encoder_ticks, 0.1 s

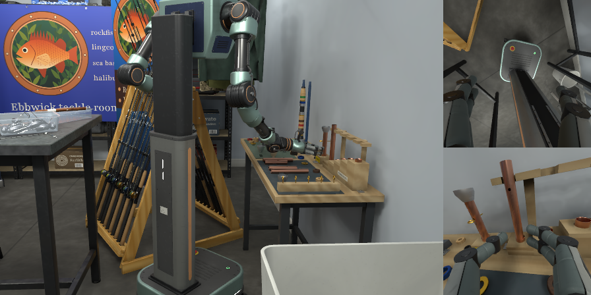R joints -20 9 69 62 41 59, 403 -441 97, 81 -57 -17, -59 -80 -11, 31, tips 0 -25 145, 12 23 146, -12 23 146. L joints -46 0 126 12 -86 97, 145 191 115, -10 -20 -97, 15 -97 19, 126, tips 0 75 145, 12 -74 147, -12 -74 147. Torso joints 905. Base. Camera -1236 -1199 496, 75 62 -22, 64 -77 1
1825,2148,2838,2753,2514,2723,31,0,-25,145,12,23,146,-12,23,146,1529,2053,3481,2185,1069,3153,126,0,75,145,12,-74,147,-12,-74,147,905,0,0,2048

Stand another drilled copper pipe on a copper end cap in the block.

1776,2187,2877,2718,2416,2815,31,0,-25,145,12,23,146,-12,23,146,1529,2053,3481,2185,1069,3153,126,0,75,145,12,-74,147,-12,-74,147,905,0,0,2048
